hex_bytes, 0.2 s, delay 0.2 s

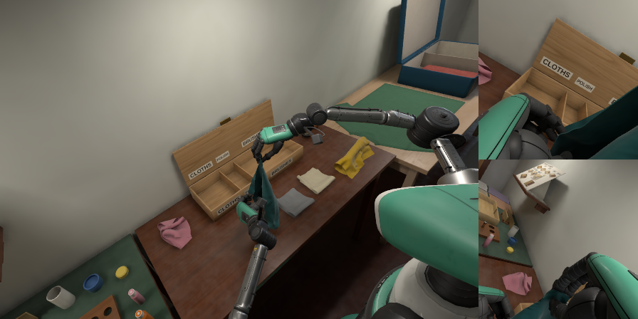R -5 537 611, -43 90 -2, -90 -43 -7, 0, tips 16 45 122, 21 57 125, 5 56 124, -12 53 122, -27 55 109. L -53 726 605, 35 41 84, 92 -1 -38, 21, tips 15 -30 124, 21 -65 125, 4 -66 125, -12 -66 121, -28 -68 110. Base. Camera 1692, -10 65 75, 99 15 0

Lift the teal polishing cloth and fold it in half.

800800800800800800FFF800800800800800800800800800800800800800800800800800800800800800D2D7FB8118118007F68058007F180B8008358007FF82F800800800800
